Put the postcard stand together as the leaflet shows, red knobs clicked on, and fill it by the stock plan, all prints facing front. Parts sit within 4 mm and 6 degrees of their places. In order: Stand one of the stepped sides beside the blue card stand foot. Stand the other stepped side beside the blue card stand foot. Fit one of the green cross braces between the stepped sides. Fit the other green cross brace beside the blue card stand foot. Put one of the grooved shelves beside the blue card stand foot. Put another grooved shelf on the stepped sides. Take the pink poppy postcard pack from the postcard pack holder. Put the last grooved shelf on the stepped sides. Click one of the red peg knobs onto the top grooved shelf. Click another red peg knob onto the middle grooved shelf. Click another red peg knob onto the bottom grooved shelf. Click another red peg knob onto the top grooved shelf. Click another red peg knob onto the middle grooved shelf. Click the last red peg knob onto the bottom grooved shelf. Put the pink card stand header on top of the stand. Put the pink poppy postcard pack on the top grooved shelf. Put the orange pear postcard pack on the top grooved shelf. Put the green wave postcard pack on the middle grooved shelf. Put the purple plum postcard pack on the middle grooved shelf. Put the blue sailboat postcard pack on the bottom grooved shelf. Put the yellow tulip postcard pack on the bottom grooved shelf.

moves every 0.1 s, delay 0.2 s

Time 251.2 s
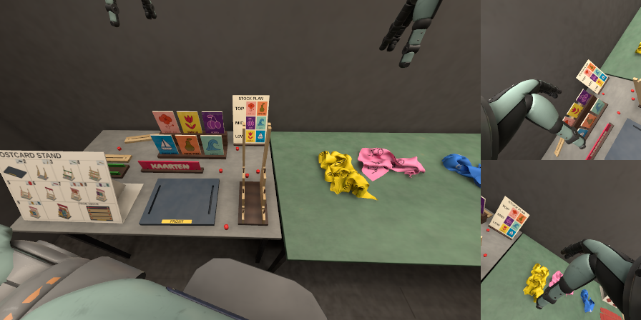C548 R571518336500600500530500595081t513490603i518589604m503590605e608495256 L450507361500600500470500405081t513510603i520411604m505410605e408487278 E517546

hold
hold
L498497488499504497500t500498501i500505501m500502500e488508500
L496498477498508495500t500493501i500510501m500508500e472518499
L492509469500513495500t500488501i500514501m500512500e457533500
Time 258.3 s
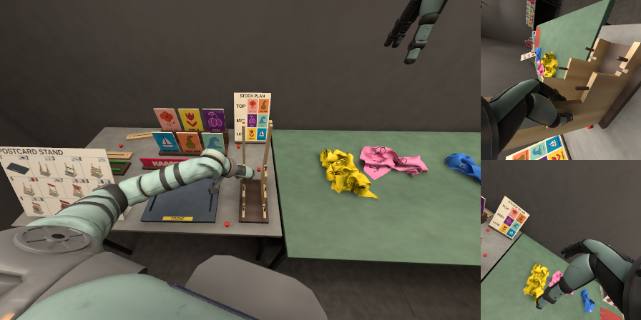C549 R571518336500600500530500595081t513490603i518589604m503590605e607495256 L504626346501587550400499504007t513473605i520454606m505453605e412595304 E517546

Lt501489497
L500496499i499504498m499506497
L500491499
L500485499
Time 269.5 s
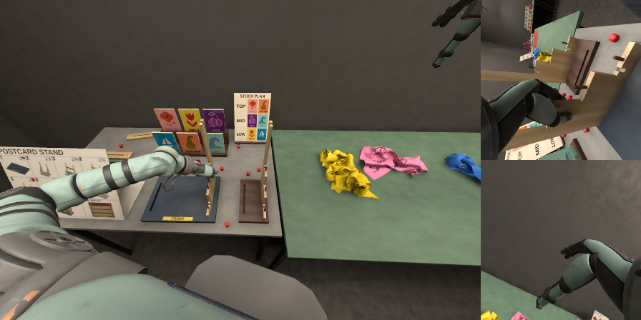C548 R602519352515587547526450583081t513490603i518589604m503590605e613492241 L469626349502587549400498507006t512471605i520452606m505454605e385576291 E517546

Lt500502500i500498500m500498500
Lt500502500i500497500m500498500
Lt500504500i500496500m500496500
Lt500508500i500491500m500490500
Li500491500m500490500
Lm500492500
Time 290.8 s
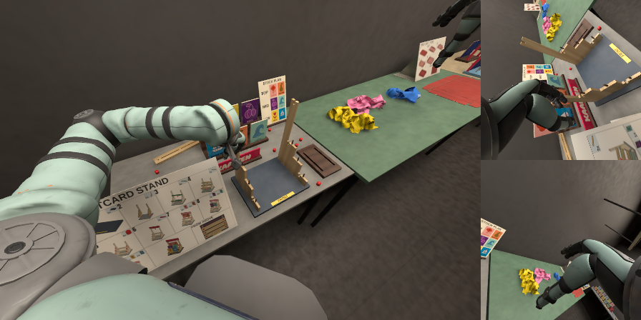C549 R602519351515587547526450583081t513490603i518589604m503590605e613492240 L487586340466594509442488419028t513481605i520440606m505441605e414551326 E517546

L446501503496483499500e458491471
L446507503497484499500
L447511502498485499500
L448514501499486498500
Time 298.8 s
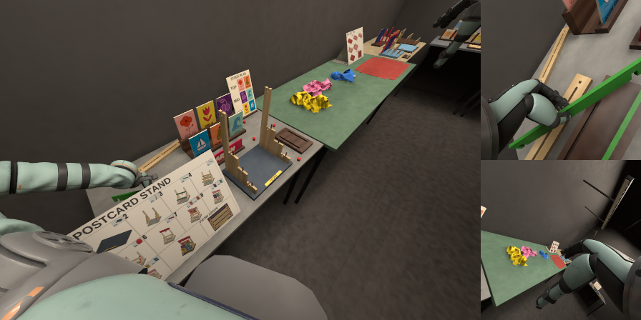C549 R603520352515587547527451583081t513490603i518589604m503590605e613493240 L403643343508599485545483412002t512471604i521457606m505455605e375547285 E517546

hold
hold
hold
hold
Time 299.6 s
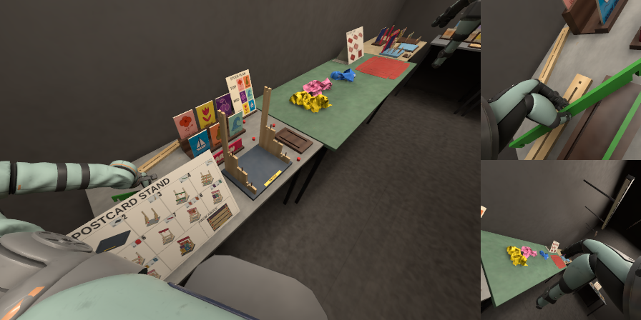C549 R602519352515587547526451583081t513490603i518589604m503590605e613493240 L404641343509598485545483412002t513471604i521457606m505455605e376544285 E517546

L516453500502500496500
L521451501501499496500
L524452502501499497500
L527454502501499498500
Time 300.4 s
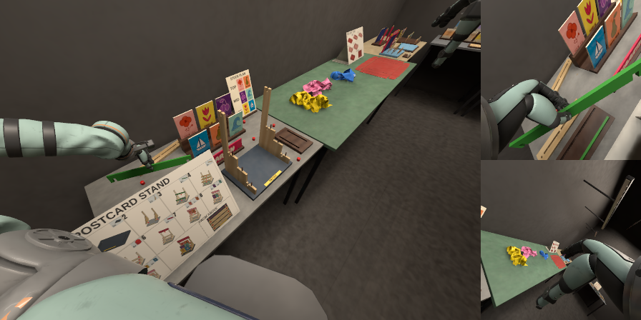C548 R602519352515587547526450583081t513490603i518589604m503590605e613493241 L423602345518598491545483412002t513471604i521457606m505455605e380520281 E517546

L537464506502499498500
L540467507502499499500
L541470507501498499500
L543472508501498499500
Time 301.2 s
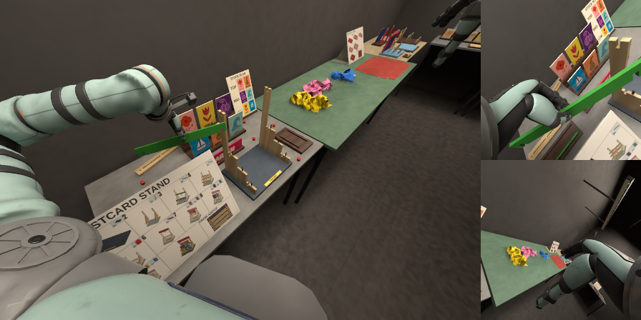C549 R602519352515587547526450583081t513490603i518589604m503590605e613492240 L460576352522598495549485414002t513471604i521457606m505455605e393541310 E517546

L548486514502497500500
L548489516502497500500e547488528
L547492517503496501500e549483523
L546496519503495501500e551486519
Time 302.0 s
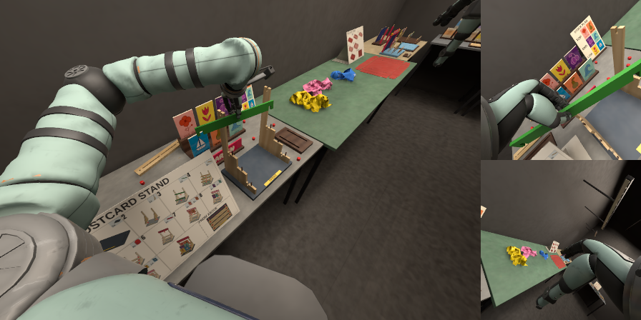C549 R602519351515587547526450583081t513490603i518589604m503590605e613492240 L502570370517599504561493421002t513471604i521457605m505455605e436533332 E517546

L524526532504491504500
L513535529505491504500
L504542525505492504500
L496545521504493504500e524535496
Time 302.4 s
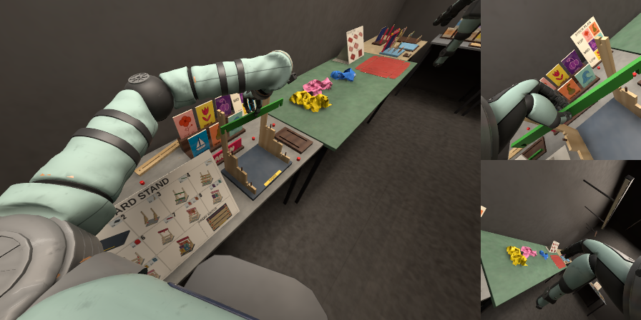C549 R602519351515587547526450583081t513490603i518589604m503590605e613492240 L513582383508599510571501429002t513471604i521457605m505455605e457540332 E517546

L492544516503494503500e517533495
L491536510503496502500e510524496
L492526506502497502500
L494513502
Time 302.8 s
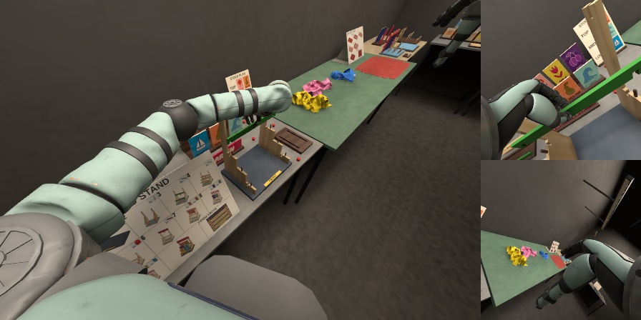C549 R602519351515587547526450583081t513490603i518589604m503590605e613492240 L512600391501599515577509436002t513471604i521457605m505455605e465553330 E517546

hold
hold
hold
hold
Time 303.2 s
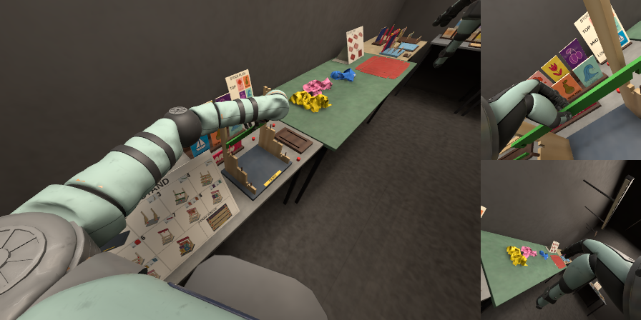C549 R602519351515587547526450583081t513490603i518589604m503590605e613492240 L511604392500599516577510437002t513471604i521457605m505455605e466555330 E517546

hold
hold
L497499499
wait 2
L497507499500499500500
L495517500500499501500
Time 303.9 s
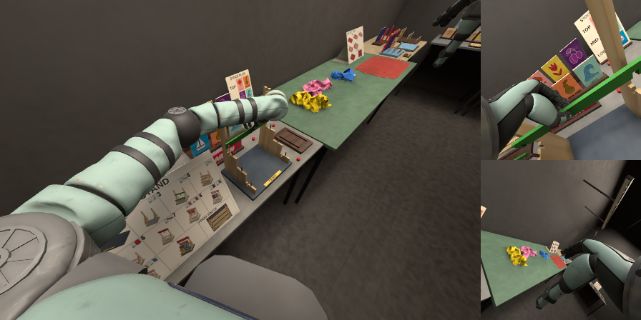C549 R602519351515587547526450583081t513490603i518589604m503590605e613492240 L510604392500599516577510437002t513471604i521457605m505455605e465555330 E517546

L494519501500499501500
L495516501
L496510500
L498504499500500500500
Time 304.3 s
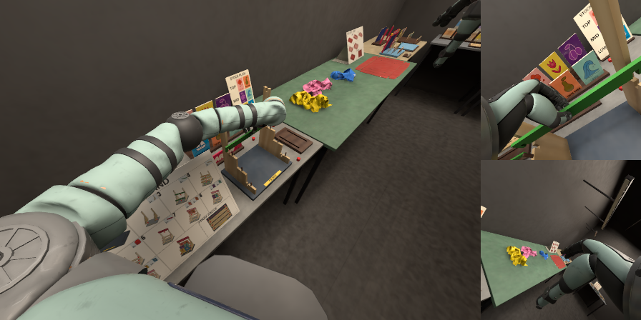C549 R602519351515587547526450583081t513490603i518589604m503590605e613492240 L509611393499599515578511439002t513471604i521457605m505455605e466559329 E517546

L500500497
L502500495
L503501495
L502501496499500500500
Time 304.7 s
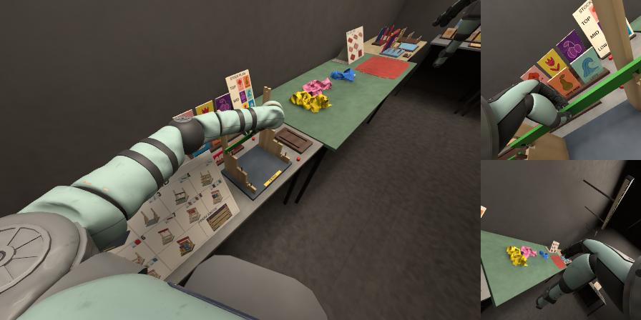C548 R602519351515587547526450583081t513490603i518589604m503590605e613492240 L509613392499599516578511439002t513471604i521457605m505455605e467560329 E517546

L499501498497500497500
L496501501495500495500
L495503502495500495500t501491497i498505498
L496504501496500496500
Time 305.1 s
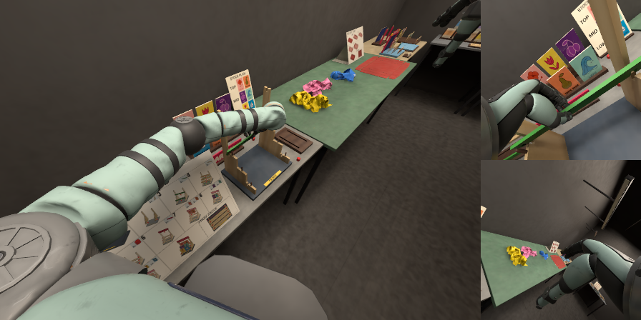C548 R602519351515587547526450583081t513490603i518589604m503590605e613492240 L510614392501599513578507438003t514472604i520458605m505455605e466560329 E517546

hold
L498501500499500499500
hold
hold
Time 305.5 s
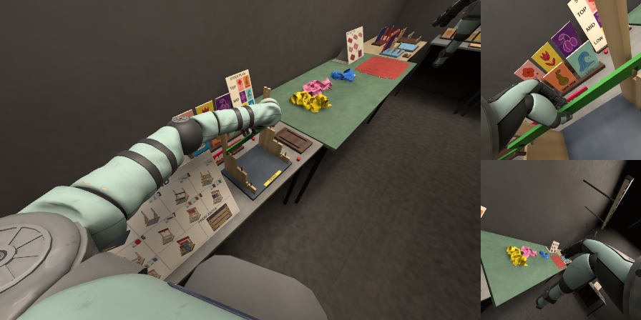C548 R602519351515587547526450583081t513490603i518589604m503590605e613492240 L509615392505600508579501438002t514471604i520458605m505455605e466560329 E517546

L498498499498500498500
L498495499496500496500
L498494499496501496500
L498492499497501497500
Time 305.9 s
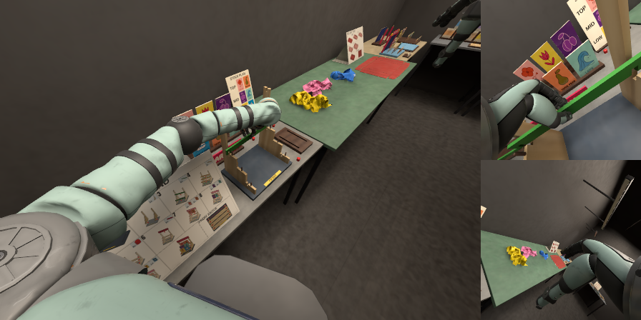C548 R602519351515587547526450583081t513490603i518589604m503590605e613492240 L509615392508600506579497438002t514471604i520457605m505455605e465560330 E517546

L499481497502500501500
L501472496506500506500
L501479496505500505500
L500492497502500502500
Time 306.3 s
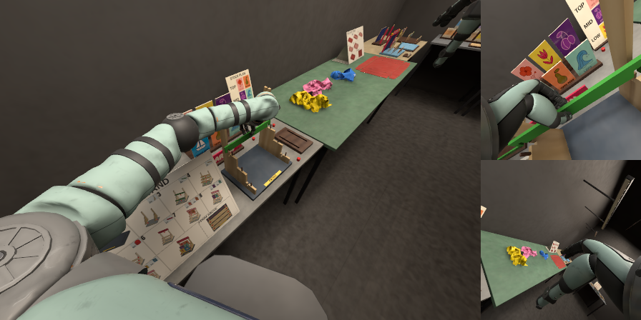C549 R602519351515587547526450583081t513490603i518589604m503590605e613492240 L509609392508600505578497438002t513471604i520457605m505455605e464556330 E517546

L499498499
hold
hold
hold
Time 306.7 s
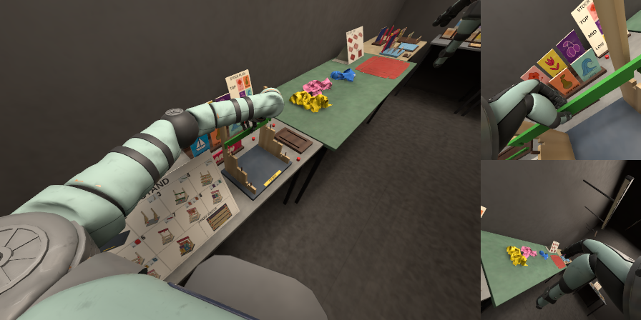C549 R602519351515587547526450583081t513490603i518589604m503590605e613492240 L509606392505600508578501438002t513471604i520457605m505455605e464556330 E517546

Lt500492498
hold
L498499499
L498507500503499502500
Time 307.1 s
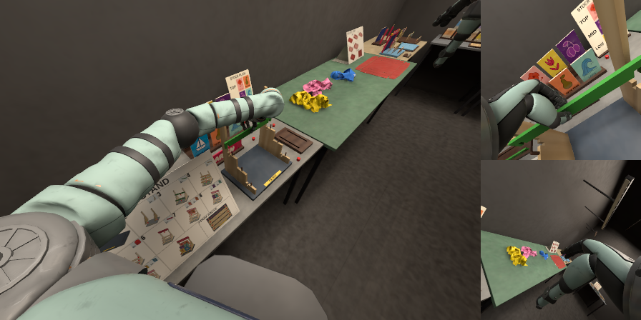C549 R602519351515587547526450583081t513490603i518589604m503590605e613492240 L509606392505600508578501438002t513471604i520457605m505454605e464556330 E517546

L498515500505498504500
L499517500505498504500
L499515500504499504500
L498510499503499503500
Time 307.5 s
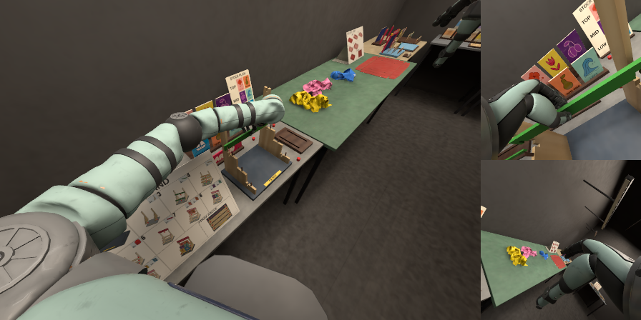C549 R602519351515587547526450583081t513490603i518589604m503590605e613492240 L509611393500599514579508440002t513471604i520457605m505454605e467559329 E517546

L498504498
L500501497
L502500496
L503500495
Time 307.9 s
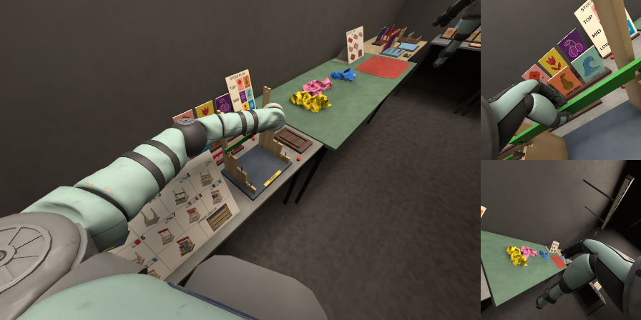C549 R602519351515587547526450583081t513490603i518589604m503590605e613492240 L509615393497599517579512441002t513471604i520457605m505454605e469561328 E517546

L502500496499500499500
L499500499497500497500i499504498
L496500501495500495500
L496501501495500495500
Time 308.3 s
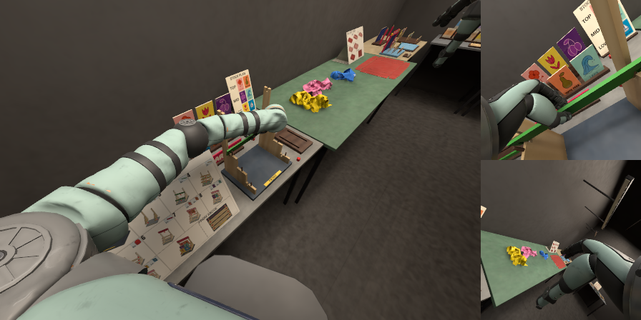C549 R602519351515587547526450583081t513490603i518589604m503590605e613492240 L510615392499599514580509440002t513471604i520457605m505454605e469561328 E517546

L497502500497501496500
hold
L498499499499500499500
hold
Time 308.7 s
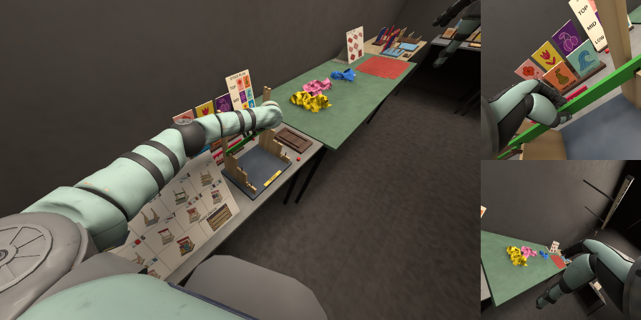C549 R602519351515587547526450583081t513490603i518589604m503590605e613492240 L509617392505599509580502439002t513471604i520457605m505454605e467561329 E517546

hold
L499502499501500500500
L499505499
L499503500
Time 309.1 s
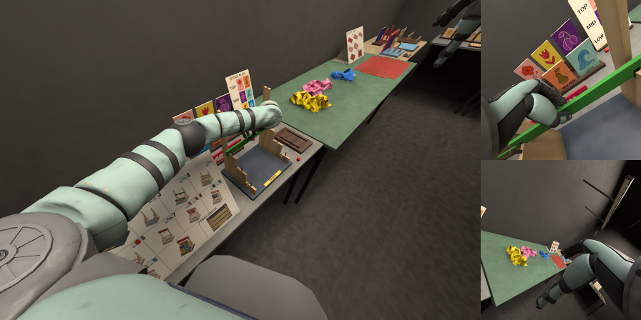C549 R602519351515587547526450583081t513490603i518589604m503590605e613492240 L509617392505599509580502440002t513471604i520457605m505454605e467562328 E517546

L501500501500501500500
L502499502
L501499502
L502499501
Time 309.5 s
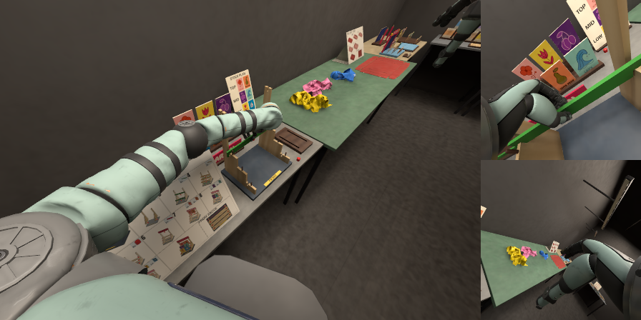C549 R602519351515587547526450583081t513490603i518589604m503590605e613492240 L510619393505599509579502439002t513470604i520457605m505454605e470562328 E517546

L502500501
L501500502
L501498502
L498499498
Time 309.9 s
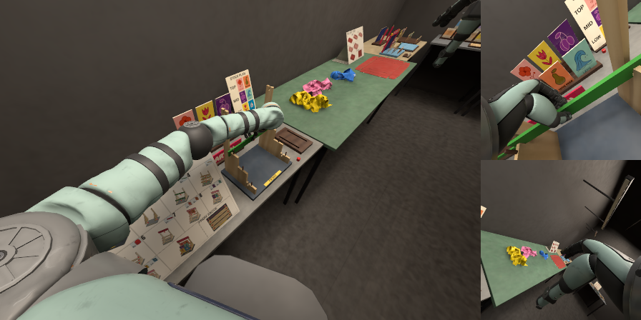C549 R602519351515587547526450583081t513490603i518589604m503590605e613492240 L512619394505599509579502439002t512470604i520457605m505454605e473562326 E517546

L495500494
L493501494
R498498499 L493502495
L496504496
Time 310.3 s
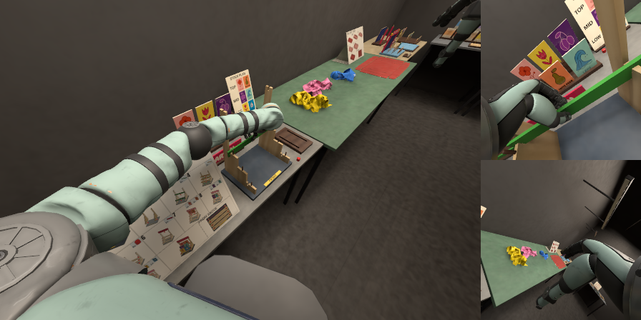C549 R602519351515587547526450583081t513490603i518589604m503590605e613492240 L510620393505599509579502439002t512470604i520457605m505454605e470563327 E517546

L498505497t503492497i499504499m500503499
L498504498
L499502499
L499500499
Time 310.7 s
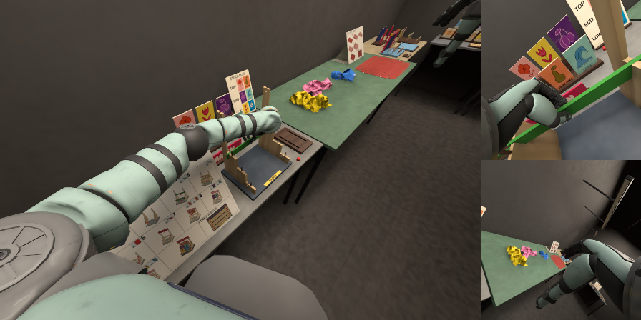C549 R602519351515587547526450583081t513490603i518589604m503590605e613492240 L510622392505599509579502439002t512470604i521457605m506454605e469564327 E517546

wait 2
Lt501496499i499503499m500502499
Lt500499500i500499500m500500501
Lt500501500m500499500
Lt500502500i500498500m500498500
Lt500502500i500498500m500497499
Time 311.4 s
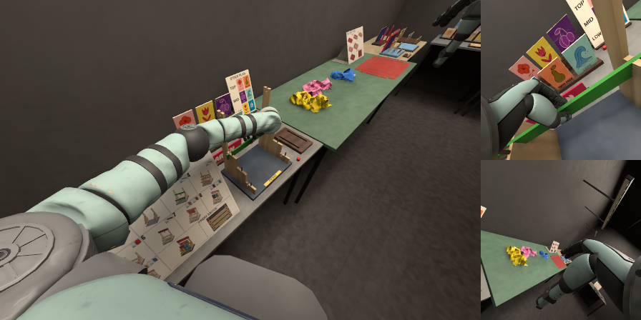C548 R602519351515587547526450583081t513490603i518589604m503590605e613492240 L510622393505599509579502439003t512471604i521456606m506454606e469564327 E517546

Lt500503500i500497500m500497500
Lt500506500i500491500m500493500
Lt500504501
hold
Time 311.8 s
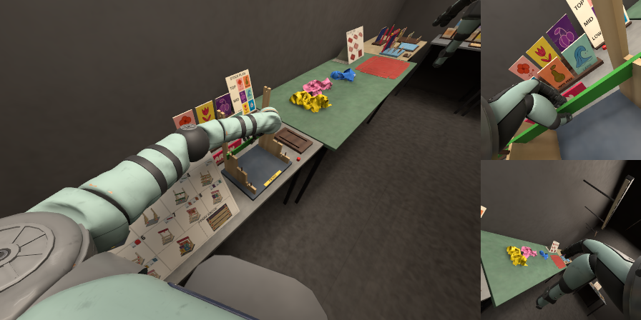C549 R602519351515587547526450583081t513490603i518589604m503590605e613492240 L510623393505599509579502439009t512473604i521453606m506451605e469564327 E517546

Lt500499501
L498492498t501499500i499499500
L497481497e494489505
L497473497
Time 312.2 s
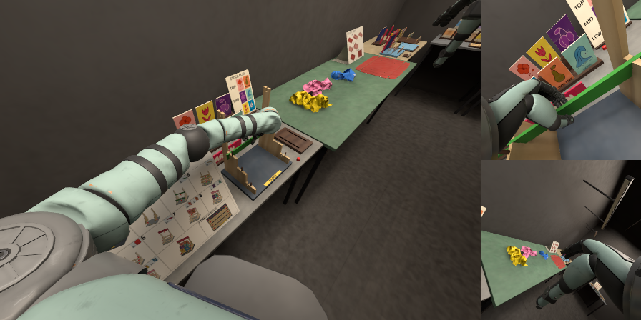C549 R602519351515587547526450583081t513490603i518589604m503590605e613492240 L510622392505599509579502439018t512476605i521446606m506445605e469564327 E517546

L497471496
L497466497
L497460498
L498456498
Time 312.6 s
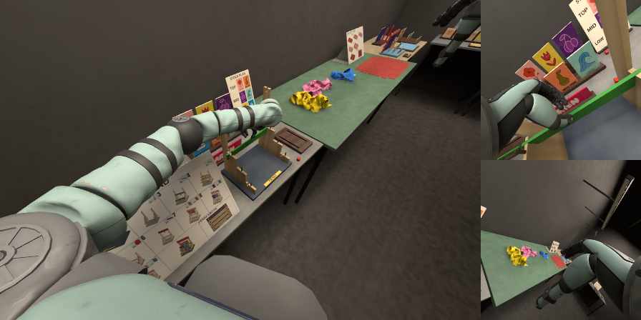C549 R602519351515587547526450583081t513490603i518589604m503590605e613492240 L509611392505599509579502439018t513476604i520446605m506445605e464557330 E517546

L499456498
L499466499
hold
hold
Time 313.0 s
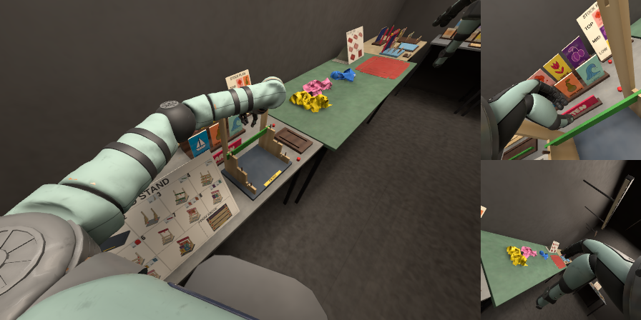C549 R602519351515587547526450583081t513490603i518589604m503590605e613492240 L509593392505599509579502439018t513476604i520446605m506445605e463549331 E517546

hold
L499499499
hold
hold
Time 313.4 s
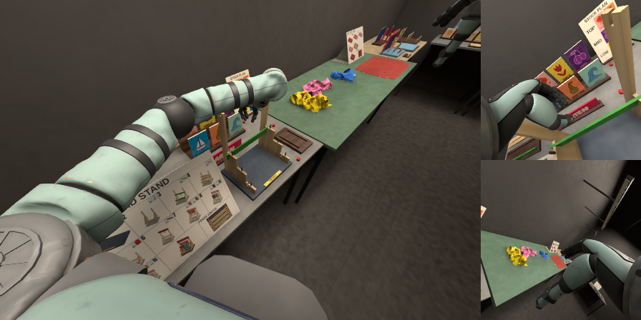C549 R602519351515587547526450583081t513490603i518589604m503590605e613492240 L509591392505599509579502439018t513476604i520446605m506445605e463549331 E517546

B503497504
B511490515
B522480530
B532472543
B539467551
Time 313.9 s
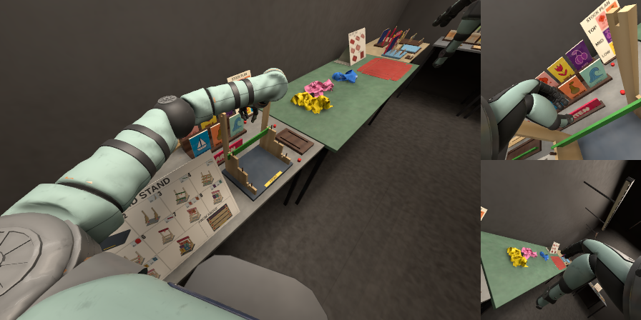C548 R602518352516587548526450582081t513490603i518589604m503590605e617493245 L510591392505599510579501439018t513476604i520446605m506445605e466549334 E517546

B542465554
B539467551
B532472543
B522481530
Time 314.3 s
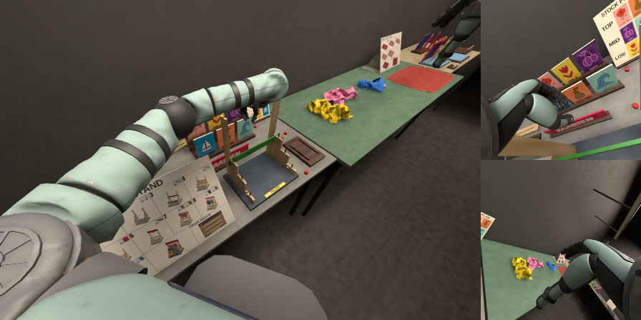C549 R602520352515587547527451583081t513490603i518589604m503590605e613492244 L509592392504600509579502439018t513476604i520446605m506445605e462549332 E517546

B510492514
hold
hold
hold
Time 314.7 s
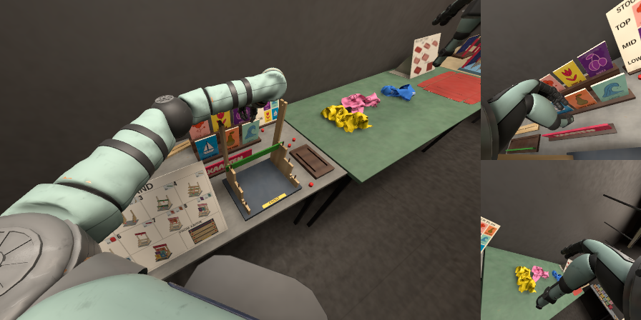C549 R601519350515587547526451583081t513490603i518589604m503590605e611492237 L508592391505599509579502439018t513476604i520446605m506445605e459548330 E517546

hold
hold
hold
hold
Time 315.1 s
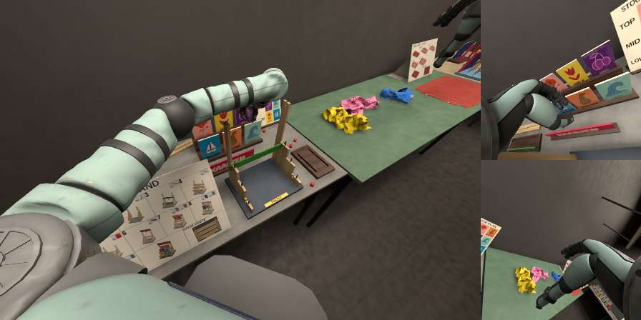C548 R602519352515587547526450583081t513490603i518589604m503590605e613493241 L509591392505599509579502439018t513476604i520446605m506445605e464549332 E517546

hold
hold
L498493498500505501500
L499490499499511502500
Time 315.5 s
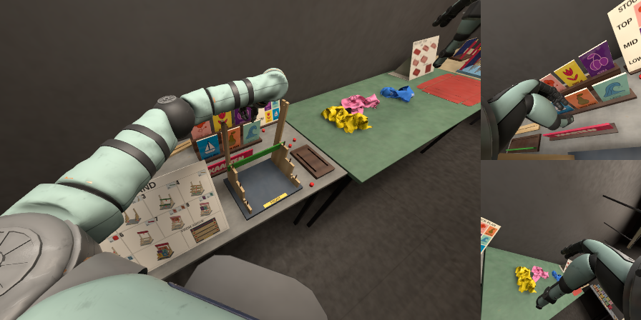C549 R602519351515587547526450583081t513490603i518589604m503590605e613492240 L509591391505599509579502439018t513476604i520446605m506445605e463549331 E517546

L497487499499514503500
L495486498499517504500
L492486496499518504500
L490487495498518503500
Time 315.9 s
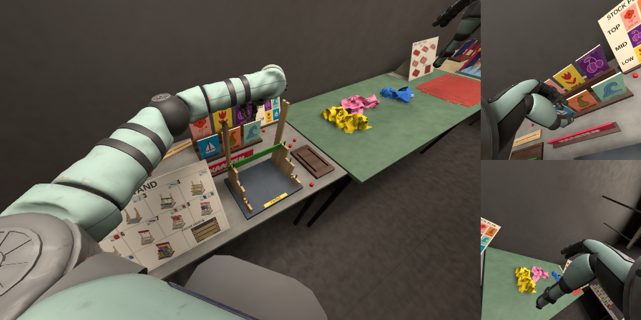C549 R602519351515587547526451583081t513490603i518589604m503590605e613492240 L508587391502600507567504426018t513476604i520446605m506445605e457547333 E517546

R498498498 L488488494498518503500
L487490494498518504500
L486492494498517504500
L484493493498517503500
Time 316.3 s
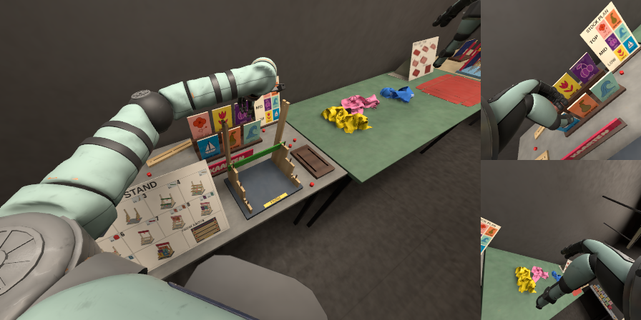C549 R602519351515587547526450583081t513490603i518589604m503590605e613492240 L504582390499600505544505410018t513476604i520446605m506445605e446546333 E517546

L482494491498518503500
L480496490497518503500
L479497490497518503500
L478498489497518503500
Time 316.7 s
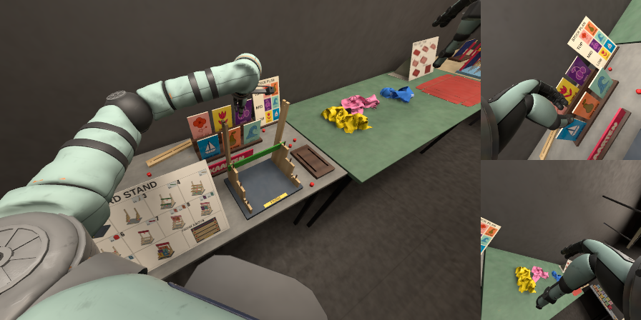C549 R602519351515587547526450583081t513490603i518589604m503590605e613493240 L497580386494600503517504402018t513476604i520446605m506445605e433546332 E517546

L476500488497518503500
L475501487497518503500
L474502486497517502500
L473504485497517502500
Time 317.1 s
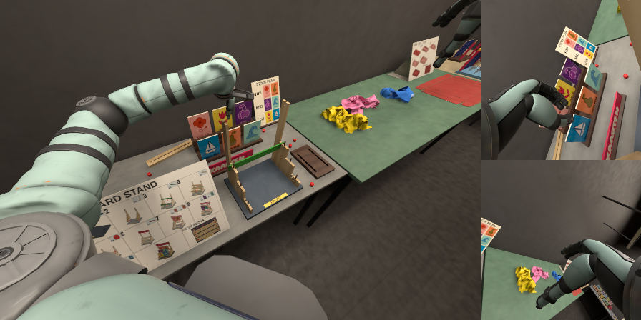C549 R602519351515587547526450583081t513490603i518589604m503590605e613493240 L487580382490599501489500401018t513476604i520446605m506445605e419548328 E517546

L472506484497518502500
L471507484497518503500
L471508483497518503500
L471509482497518502500
